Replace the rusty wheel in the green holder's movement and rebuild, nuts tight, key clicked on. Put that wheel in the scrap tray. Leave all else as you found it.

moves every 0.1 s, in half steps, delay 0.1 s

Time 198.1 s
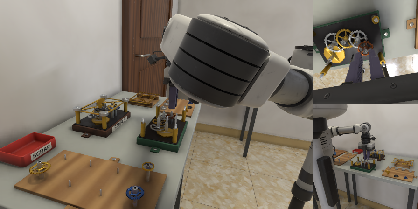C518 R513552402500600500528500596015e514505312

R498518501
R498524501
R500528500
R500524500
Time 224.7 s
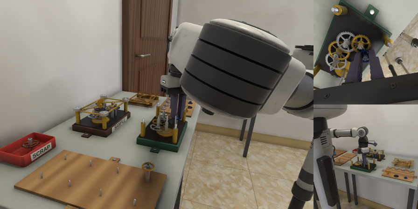C518 R516558397500600500588500548015e517506307

R500486500
R499476498
R499468498500500500518
R494464485500492500500
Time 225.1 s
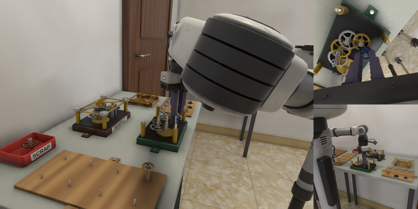C518 R516555397500600500588500548015e518505307

R488464465500480500500
R479472437500464500500
R470484414500448500500e569492431
R466496400500436500500e584494424
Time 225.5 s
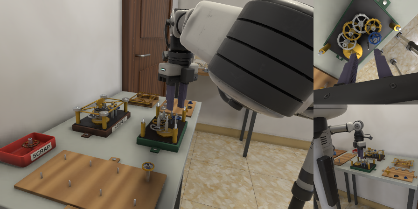C518 R513548387500600500577500564033e524503301

R466502397500428500500
R468508399500424500500
R466512400499424498500
R465516398499426498500
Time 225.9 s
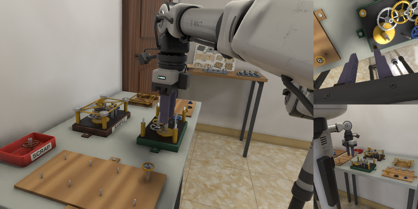C518 R505549365500600501532499595033e542502286

R466520400498430501500
R469524405498442501500
R473526414500454500500e552508477
R478526435500472500500
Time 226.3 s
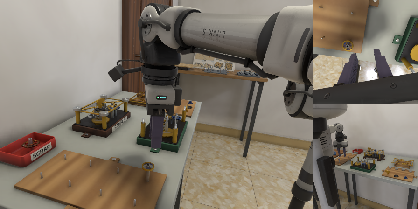C518 R498553344500600500485500599033e556504278

R487524460498490501500
R495516482498498501500
R498506494
hold
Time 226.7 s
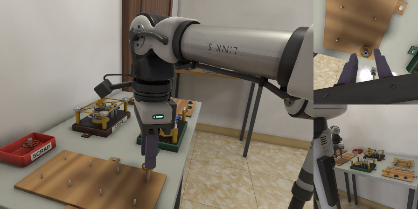C518 R496557337500600500476500597033e562506275

hold
hold
R501510502
R501522502
R501524502
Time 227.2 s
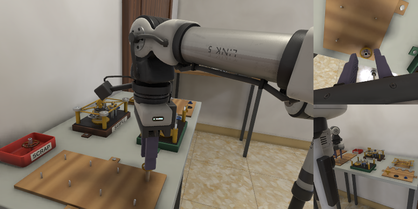C518 R496559337500600500476500597033e561507275

R500520500
R500512500
hold
hold
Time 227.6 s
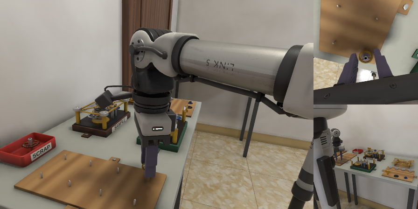C518 R496563337500600500476500597033e561509275

R500500500500500500489
hold
hold
hold
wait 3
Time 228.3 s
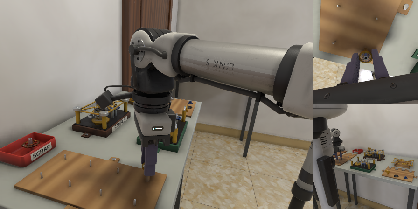C518 R496563337500600500476500597025e561509275

hold
R500494500
R500486500
R500474500
R499466503500498500500
R505464518500492500500
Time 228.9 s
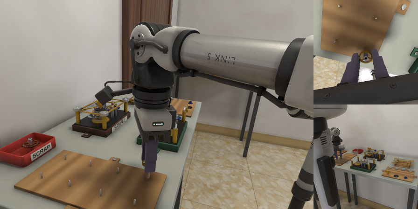C518 R496560337500600500476500597025e561507275

R513464537500484500500
R520464559500470500500
R527462576500456500500
R530464586500446500500
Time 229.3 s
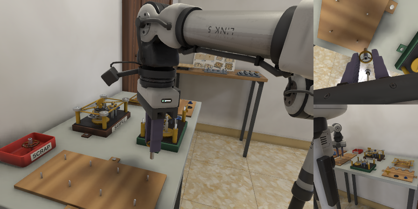C518 R499552344500600500464500593025e559501278

R530468591502442499500e456462535
R531472592502438499500e441486535
R531474592502436499500e437490538
R533478591502440499500e433492543
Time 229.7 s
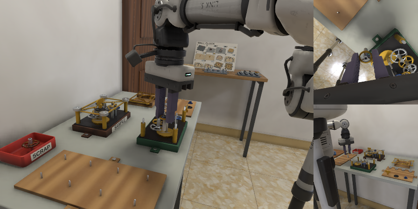C518 R505545364500600499429500570025e549493285

R533484591502446499500e430496550
R531496588501454502500e433496555
R527504579501464502500e438502554
R519514553502480499500e450520536
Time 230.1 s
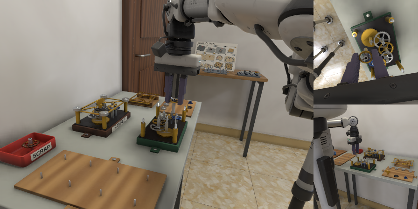C518 R512541383500600499407500537025e534491296

R509520528502492499500e469522519
R502514511e487512506
hold
hold
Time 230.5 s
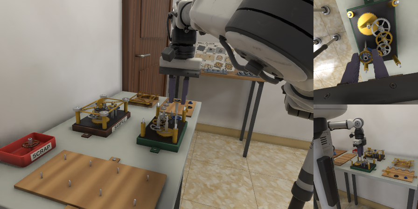C518 R515544391500600500404500528025e527494302

hold
hold
R500504500
R499508498
R499510498
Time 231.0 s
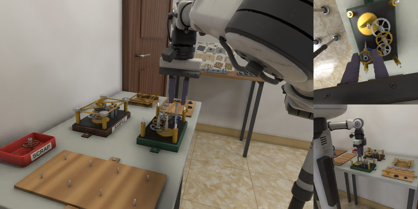C518 R515545391500600500404500528025e527494302

R499510498
R500510500
R500510500
R500512500
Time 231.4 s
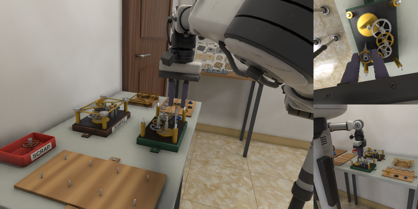C518 R515547390500600500404500528025e527495301

R500512500
R500512500
R500510500
R500510500
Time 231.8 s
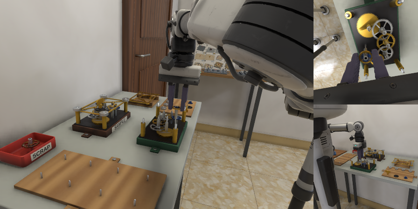C518 R515550390500600500404500528025e526496301

R500510500
R502512499
R502512499
R500510500
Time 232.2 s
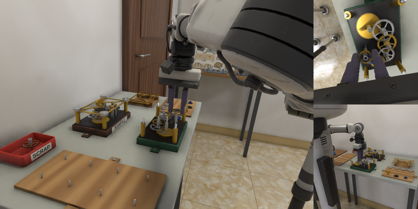C518 R515552390500600500404500528025e526497301

R500510500
R500512500
R500512500
R500510500
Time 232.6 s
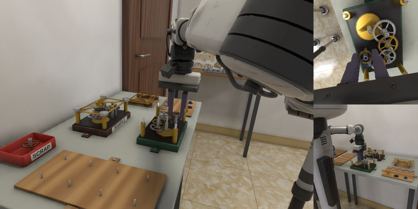C518 R515554390500600500404500528025e526498301

R500510500
R500512500
R500512500
R500512500
